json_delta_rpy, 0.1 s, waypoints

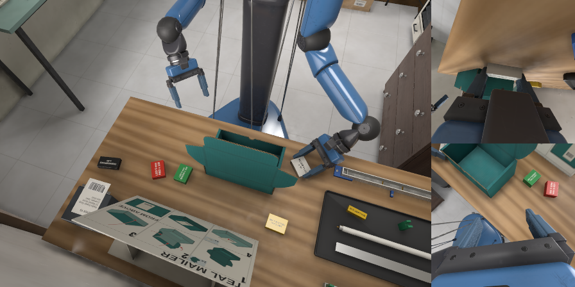R 336 -107 944, 41 42 -81, 80 -60 10, 94. L 385 308 822, 48 -57 -67, 77 64 0, 64. Base. Camera 829 223 1680, -43 -23 -88, -38 92 -5

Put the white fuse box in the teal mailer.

{"right": {"position": {"x": 0.0, "y": 0.0, "z": 0.2}}, "left": {"position": {"x": -0.1, "y": 0.1, "z": 20.3}, "rotation": {"roll": 0.0, "pitch": 0.0, "yaw": 0.1}, "grip": 0.58}}
